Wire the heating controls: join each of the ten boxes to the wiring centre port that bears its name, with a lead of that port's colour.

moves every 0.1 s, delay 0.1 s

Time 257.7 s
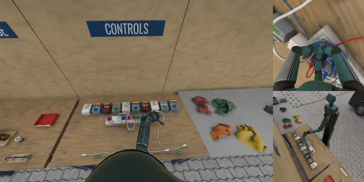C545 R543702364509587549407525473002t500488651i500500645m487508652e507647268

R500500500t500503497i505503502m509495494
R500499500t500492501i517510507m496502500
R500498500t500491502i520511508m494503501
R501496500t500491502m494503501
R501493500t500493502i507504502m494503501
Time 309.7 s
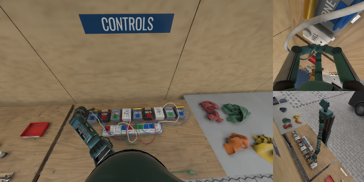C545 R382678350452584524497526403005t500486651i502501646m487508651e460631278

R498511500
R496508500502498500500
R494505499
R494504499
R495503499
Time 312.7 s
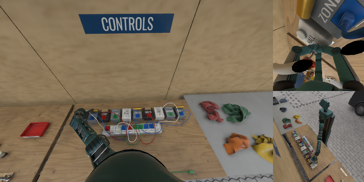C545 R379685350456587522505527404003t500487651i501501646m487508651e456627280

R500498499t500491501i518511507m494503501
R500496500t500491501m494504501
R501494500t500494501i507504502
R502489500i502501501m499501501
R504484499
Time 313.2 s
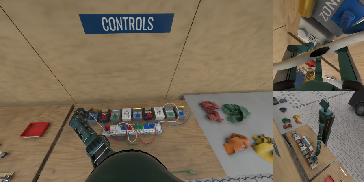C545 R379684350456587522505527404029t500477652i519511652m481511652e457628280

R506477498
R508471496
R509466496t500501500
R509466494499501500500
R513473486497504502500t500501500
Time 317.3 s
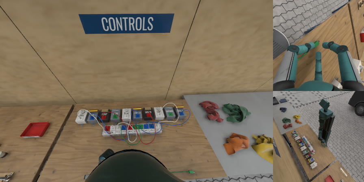C545 R434694255432573494457467584027t500478653i519511653m481511653e518648232

R491516500501500503500
R492513499
R494510499t500503500i497498500m504498500
R497506500t500505500i495497500m505497500
R499505500500500500500t500504501m505497500
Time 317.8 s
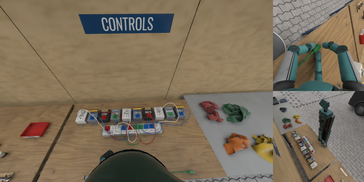C545 R430701254429570494458464583022t500482652i518510653m484510653e516648233

R500506501t500501500i496498498m503498499
R500508501t500504498i491495495m509495495
R500509501t500508495i486492491m514492491
R500506501t500509495i487492492m515491491
R500499501i492495495
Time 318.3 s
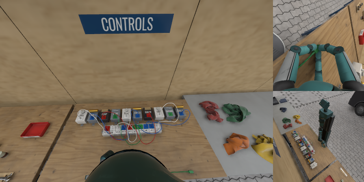C545 R430701255428569494458464583008t500486650i507504648m487507651e516648234

R501490501
R504478501499499498500t500509496i495497498
R507471500498498497500t500506498i502501502m510494495
R506479500m510493494
R503491500t500508496i500500501m512492493
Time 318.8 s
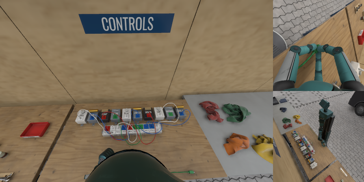C545 R432693254431572492456467583007t500485651i505503647m487507652e516648233

Rt500507497i500499500m510493494
Rt500506497i500500499m509494495
Rm509493495
R501496502503500499500t500510495i496497497m513491491
R501487507507500498500t500511495i495497497m514490491
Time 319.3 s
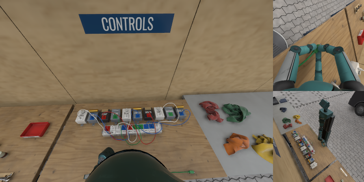C545 R432692255431572492455467583008t500485651i506503647m487507652e516648233

R500478514515499498500t500512494i494496497m515490490
R496473520523497500500i496497498m515489490
R495472525528495502500i497498499m515489491
R496472529529493503500m515489491
R500475532529491502500m515489490
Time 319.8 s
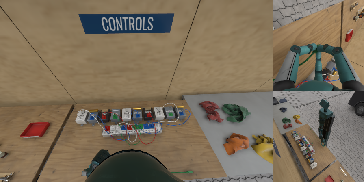C545 R431680264431571514452441565006t500485651i504502647m487507651e517648235

R505478534529490500500m515489490
R510481536528489497500t500514493i495497497m517487488
R516484538527489493500t500515492i493496496m519486486
R522486538526489489500t500517490i491494494m521484484
R527488538526490485500i492494494m521484484
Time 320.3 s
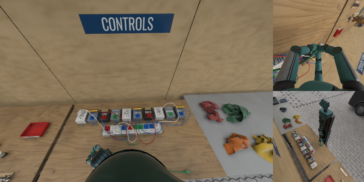C545 R436669283429563532440422520006t500486651i504502647m488507651e516648235

R532491536524492482500m521484484
R537494534521495479500i493495495m521484484
R541496531518497476500t499517491m521484484
R545496529516499474500t499517491m521483484
R548495526514501472500t499517491m521483484
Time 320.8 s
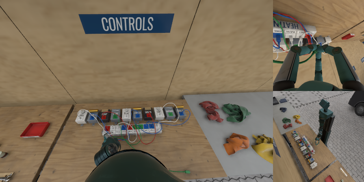C545 R454666301447569549416447485005t500486651i503502646m488507651e515648234

R552493523512503471500i494496496m521483484
R556492519508505471500t499517490i494496496m521483484
R560491514504508472500t499517490i494496496m521483484
R561492512501510474500t499517490i494496496m521482483
R561493514498511477500t499517490m521482483
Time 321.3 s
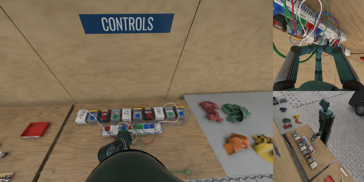C545 R483662311487577562401495487005t500486651i503502646m488507651e514648232

R557500521496511481500t499517490i494496497m521482484
R551511530494511484500t499517490i495496497m521482483
R541525536492509487500t499518490i495496497m521482483
R530539538492506490500t499518490m521482483
R518546534494503494500t499518490i495497497m521482483
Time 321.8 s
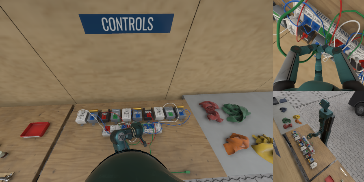C545 R510667325520582554403523502005t500486651i503502647m488507651e505650237

R509546525t499518490m521481483
R503536516t499518490i496497498m521481483
R501523508t500516492i488493492m523487485
R500511504500500500500
Rt500511495i494497496m517490490
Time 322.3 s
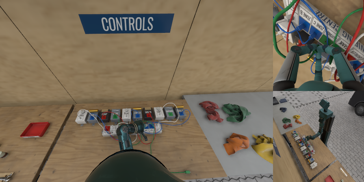C545 R513684334524583550404527502005t500486651i503502647m488507652e502650243

hold
Rt500512494
hold
hold
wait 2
R501506501500498498500
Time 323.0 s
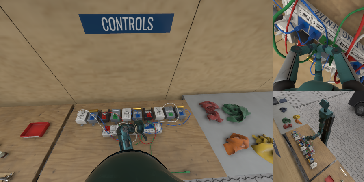C545 R513684334524583550404527502005t500486651i503502647m487507652e502650244

R502511502501497496500
R502511501501497497500
R501507499
R498503495
R495501492
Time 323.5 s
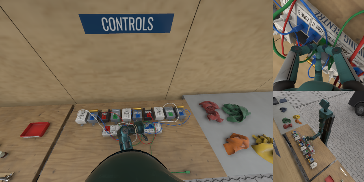C545 R514688335526582551405530499005t500486651i503502647m487507652e502650242

R493500490
R493500490
R490500491
R488500492
R490499496
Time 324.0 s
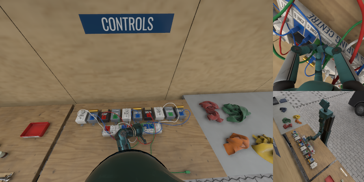C545 R511688331526582551405530499005t500486651i503502647m487507652e504650239

R496499500
R504497503t500514493i492495495m519489488
R509495504t500513494i494496496m518490490
R508496503t500512494m517490490
hold
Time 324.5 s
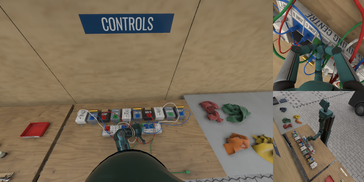C545 R510687330525582551405530499005t500486651i503502647m487507652e504650239

Rt500513494m518490489
hold
hold
R499502502499502501500
R498503505498503502500
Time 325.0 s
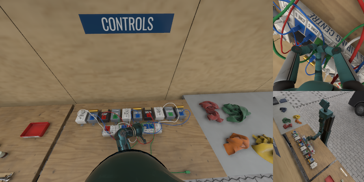C545 R511687331525582551405530499005t500486652i503502647m487507652e504650239

R499503507499503502500
R499503506
R500504503
R500503501
R500504500t500514493i493496496m519489489
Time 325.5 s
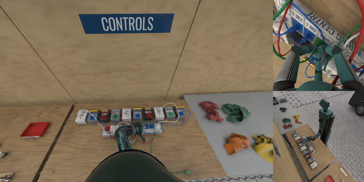C545 R511689333525583549404528502005t500486652i503501647m487507652e502650243

R499506500t500516492i491495494m521488487
Rt500518490i489494492m524486484
R500504500499500500500t500519490i488493491m525486483
hold
hold
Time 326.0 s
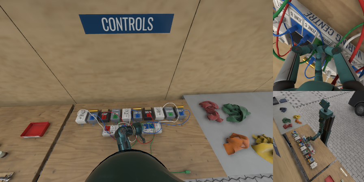C545 R510690333526583550404528502004t500486652i502501646m488507652e502650243

R500504500496500502500t500522487i485491488m528484479
R500505500494500503500t500527483i479488482m534481472
R500506500493500503500t500527482i479488481m535480471
R500507500494500503500i479488481
R501508500
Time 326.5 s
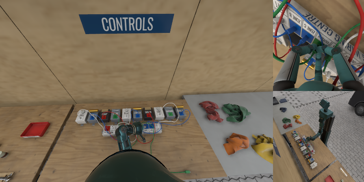C545 R510690333523586545403526501003t500486651i501501646m488507652e502650245

R501509500497500501500
R500509500
R500510500
hold
R501510500
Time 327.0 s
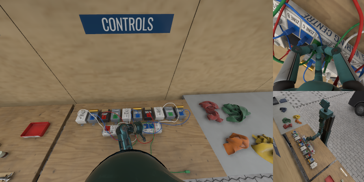C545 R510691333522588543403524500002t500487651i501500645m488507652e501650247

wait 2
R500506500499500500500
R500503500i480489483m534480471
R500501500t500519488i488493490m526485480
R500500500t500504497i504502502m509495494
R500499499500500499500t500494501i516509507m495503500
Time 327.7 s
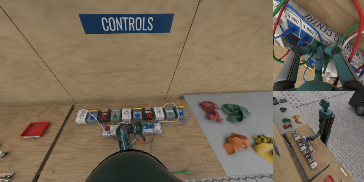C545 R510691333522588543403524500003t500486651i501500646m488507652e501650245

R500498499t500492501i519511507m493504500
R500496499t500492501i519511506m493504500
R500495499t500496501i516509504
R499491498i513508503m499501500
R498486496t500501500i511506503
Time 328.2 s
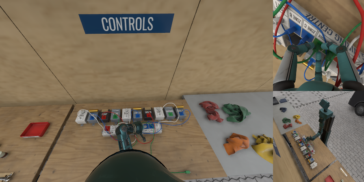C545 R510689332523587543403525500026t500477652i517510651m481511652e501650245

R497478495
R496471493i502501501
R496466493i498499500
R498466491501501501500i493496499
R508469484505507505500i493496498
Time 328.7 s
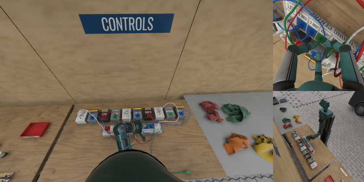C545 R509677330523587543403525500033t500478652i526515654m481511652e501650245

R520473476510513509500i494497498
R526478473515520513500
R526484474517525515500
R526489476518528516500
R527493479518528516500
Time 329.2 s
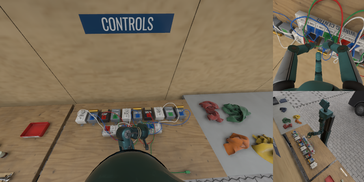C545 R518664319520582554404505528028t500478652i519511652m481511652e504650237

R527497483518528516500
R528500486517529516500
R529502488516530515500
R530503489516530515500
R530503490516530516500
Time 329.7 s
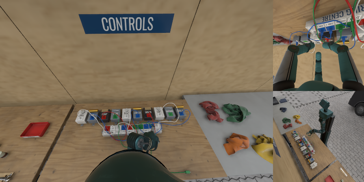C545 R532662311529570565433466566028t500478652i519511652m481511652e501648227

R530503489516530516500
R529504488515530516500
R527506486515530515500
R525507484515530515500
R524507482515531514500
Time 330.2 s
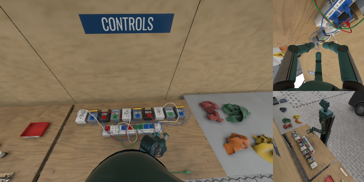C545 R548664305545562564487434574028t500478652i519511652m481511652e494648228

R522507481514531514500
R520507481514531514500
R518507480514531514500
R517507478514532513500
R515507477514532513500
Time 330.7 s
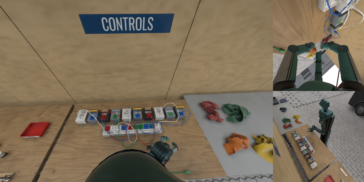C545 R559668295562561550540421547028t500478652i519511652m481511652e490648232

R512508476514532514500
R510508475514531514500
R509509474513531515500
R507510473514531515500
R506511473514531515500
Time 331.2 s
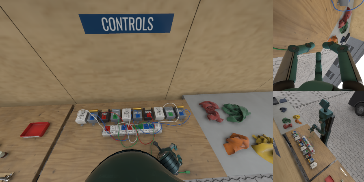C545 R566672282568568528572430495028t500478652i519511652m481511652e486648236

R507512474515531514500
R510513476516531512500
R514517478517531510500
R518520479517530507500
R521524481514524501500
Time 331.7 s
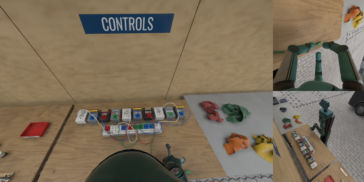C545 R570679269561578513567457440028t500478652i519511652m481511652e485648242

R521525483510517497500
R515520488505509495500
R508511493501504496500
hold
hold
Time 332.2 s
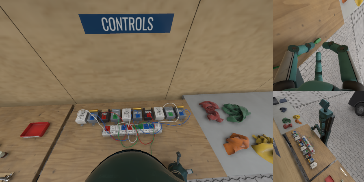C545 R579689261566575508547468418028t500478652i519511652m481511652e484648245

hold
R500500500
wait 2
R507507501500502498500
R514513502500504496500
R517517503500506496500
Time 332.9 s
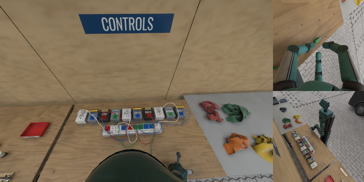C545 R580690261567574507546466418028t500478652i519511652m481511652e484648245

R516516503501505496500
R514516502501503497500
R511516501
R508514500
R505510500t500503500i498499500m501499500
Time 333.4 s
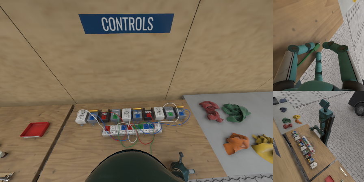C545 R587699262571570503538465415028t500478652i519511652m481511652e487649244

R503505500t500505500i496498500m503498500
R500505500
R500507500t500502501i496498500m503499501
R500508500t500501501i497498500m502499501
R499508499t500499500i497499499m501500500
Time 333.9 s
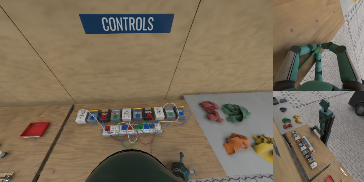C545 R589701262572570503538465414017t500485651i516509652m485509651e489649244

Rt500504498i492496496m506496497
R500508500499501502500t500509495i487493492m512493493
Rt500510495i487493492m513493493
R499506500t500510496
R499499500i493496496
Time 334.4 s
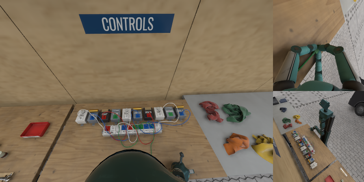C545 R590701262572569502537464414009t500487650i507504648m486508650e489649244

R498490500
R495478500t500510495i495497498m513492493
R493471499t500506497i503501502m509494496
R493479499
R497491500m509494495
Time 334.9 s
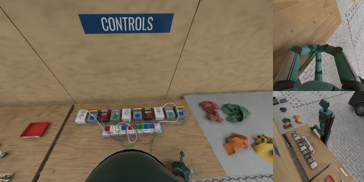C545 R587694262571571502538465414006t500487651i504502647m486508651e487649244

Rm509494495
Ri499500500m508494495
Rt500503499i502501501m504496498
Rm504496498
R499492503501500501500t500505497i499499499m507494496
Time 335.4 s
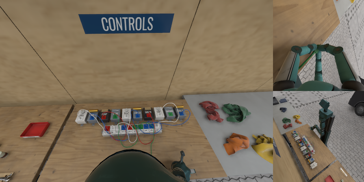C545 R587692262571570502538464414009t500486651i507504648m486508651e486649244

R499479509503502502500t500507496m508494495
R500464518506504506500t500508497i496498498m509493495
R500454526510507510500m509493495
R499452533513510514500t500509496i495497498m511492494
R498456538514511517500t500511494i494497497m514490492
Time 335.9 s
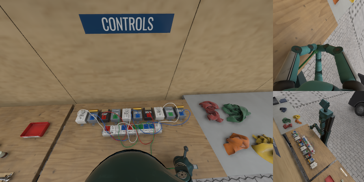C545 R587682267567574504536472411008t500486651i506503648m486508651e492649243

R497463545514511519500t500513493i493496495m516489490
R497469550515511521500t500515492i492495494m518488488
R497476555515512523500t500516491i490494493m520486486
R496483557514512524500t500517490m521486485
R496488558514512525500m521485485
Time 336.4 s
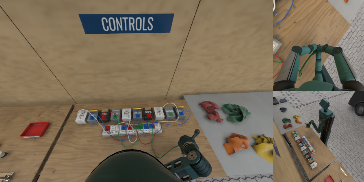C545 R584662292538591514519507402005t500487651i503502646m486508651e515649249

R496491558513512526500i492495495m521485485
R496492559512512526500m521485485
R497494559511512526500i493496495m521485485
R499499559511513526500t499518490m521485485
R502505558510514526500t499518490i493496496m521484485
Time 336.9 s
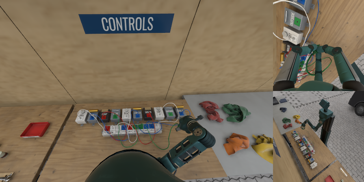C545 R581657322500596529490529405004t500487651i502501646m487508651e531643261

R505514555509514524500t499518490m521484485
R508523551507513522500t499518490m520484485
R512531543505511517500i489494493m522487486
R515536535503508510500
R515537526502505504500
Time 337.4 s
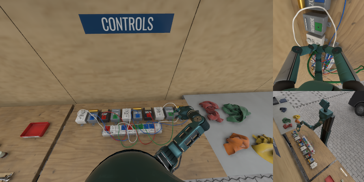C545 R582664350471585544458530414004t500487651i502501646m487508651e540636272

R513532518501503501500
R510523510
R507514505
R503507501t500516492i492495494m520489488
R501503500t500512494i495497497m516491491
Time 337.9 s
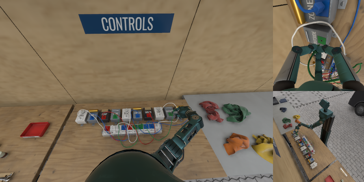C545 R588677359469583547453529417004t500487651i502501646m487508651e545630278

Rt500513494
hold
hold
hold
hold
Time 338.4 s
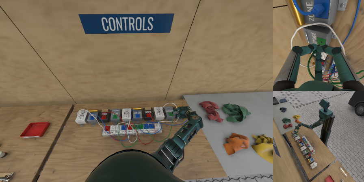C545 R588678360469583547453530417005t500487652i502501646m486508652e545630278

hold
hold
hold
hold
hold
